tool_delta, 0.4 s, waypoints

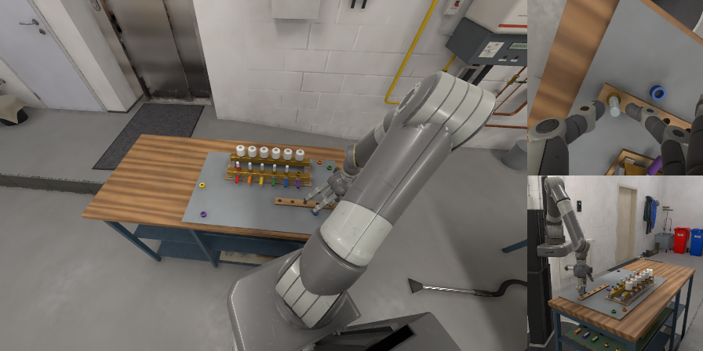R 317 790 502, -7 100 -3, -94 -7 -32, 28, tips 0 -27 176, 30 119 162, 0 25 178, -30 125 157. Base. Head -22 51. Camera 861, 0 77 63, 100 0 0

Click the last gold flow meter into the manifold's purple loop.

R501499512500500500490t500505500i500506496m500495500r500499500 B500500500
